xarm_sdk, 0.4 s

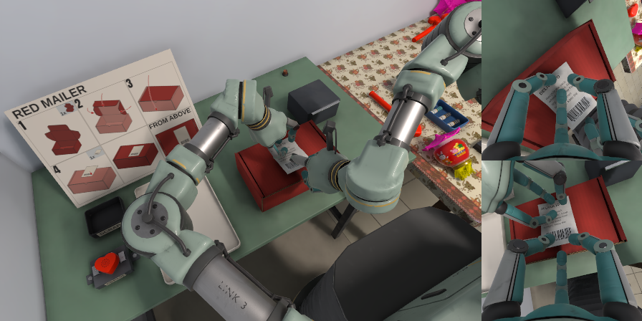R 435 41 127, 68 -2 -73, -55 -68 -49, 27, tips 0 -21 147, 18 11 147, -19 11 147. L 532 40 104, -1 -47 -88, -10 -88 47, 21, tips 0 19 147, 16 -9 146, -16 -10 146. Base. Camera 163 302 707, 52 -19 -83, -45 -89 -8
right.set_servo_cartesian([435.1, 40.8, 127.4, -146.0, -28.5, -56.7])
right.set_gripper_position(159)
right.move_thumb(0.0, -20.8, 146.7)
right.move_index(18.3, 10.5, 146.6)
right.move_middle(-19.1, 10.9, 146.5)
left.set_servo_cartesian([531.7, 40.2, 103.8, 152.2, -2.1, -5.6])
left.set_gripper_position(128)
left.move_thumb(0.0, 19.2, 146.9)
left.move_index(15.8, -9.5, 146.4)
left.move_middle(-15.8, -9.5, 146.3)
base.move(0.0, 0.0, 0.0)

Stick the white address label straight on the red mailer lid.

right.set_servo_cartesian([450.4, 35.3, 126.5, -141.5, -8.7, -81.1])
right.set_gripper_position(157)
right.move_thumb(0.0, -20.2, 146.9)
right.move_index(17.8, 10.1, 146.6)
right.move_middle(-18.2, 10.5, 146.5)
left.set_servo_cartesian([532.2, 40.6, 98.1, 152.4, -1.9, -5.6])
left.set_gripper_position(186)
left.move_thumb(0.0, 19.2, 146.5)
left.move_index(19.6, -13.4, 148.4)
left.move_middle(-20.0, -18.5, 149.3)
base.move(0.0, 0.1, 0.0)
